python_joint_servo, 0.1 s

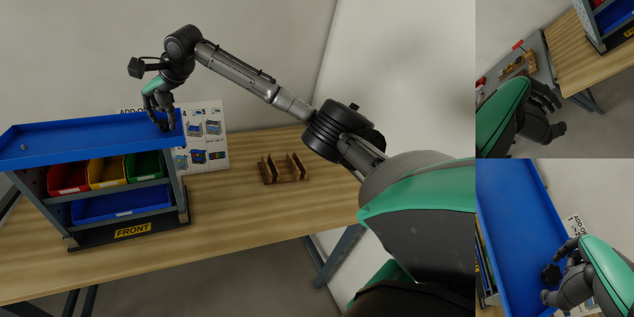R joints 74 38 -54 85 63 -77 16, 601 -159 356, -1 0 -100, 92 38 -1, 34, tips 14 13 124, 16 80 125, 7 44 69, -10 41 60, -22 40 55. L joints -6 57 31 115 69 -86 -5, 404 435 301, -3 1 -100, -98 22 4, 22, tips 15 -28 125, 22 -65 125, 4 -65 125, -13 -65 121, -28 -67 109. Torso joints 365. Base. Head -34 38. Camera 83 -48 634, 64 -44 -63, -56 -83 1
right.servo_j([1.295, 0.668, -0.946, 1.481, 1.107, -1.348, 0.274])
right.gripper.move(0.034)
right.move_thumb(0.014, 0.013, 0.124)
right.move_index(0.016, 0.080, 0.125)
right.move_middle(0.007, 0.044, 0.069)
right.move_ring(-0.010, 0.041, 0.060)
right.move_little(-0.022, 0.040, 0.055)
left.servo_j([-0.109, 1.001, 0.546, 2.003, 1.203, -1.501, -0.093])
left.gripper.move(0.022)
left.move_thumb(0.015, -0.028, 0.125)
left.move_index(0.022, -0.065, 0.125)
left.move_middle(0.004, -0.065, 0.125)
left.move_ring(-0.013, -0.065, 0.121)
left.move_little(-0.028, -0.067, 0.109)
torso.move(0.365)
base.move(0.000, 0.000, 0.000)
head.move(-0.589, 0.662)

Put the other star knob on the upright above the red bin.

right.gripper.move(0.033)
right.move_middle(0.007, 0.044, 0.073)
right.move_ring(-0.010, 0.040, 0.066)
right.move_little(-0.021, 0.040, 0.059)
left.gripper.move(0.021)
